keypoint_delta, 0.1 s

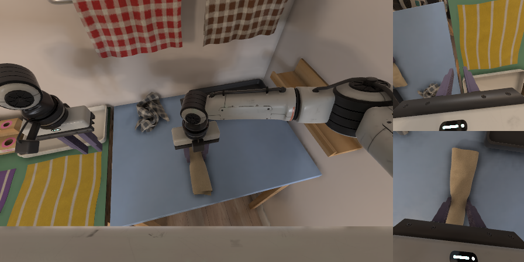R -2 560 269, 0 100 0, 98 0 21, 45. L -316 463 251, -2 100 8, -98 0 -22, 30. Base. Head 0 56. Camera 574, 0 83 56, 100 0 0

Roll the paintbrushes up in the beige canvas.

R500500500504500501496500499 B500500500
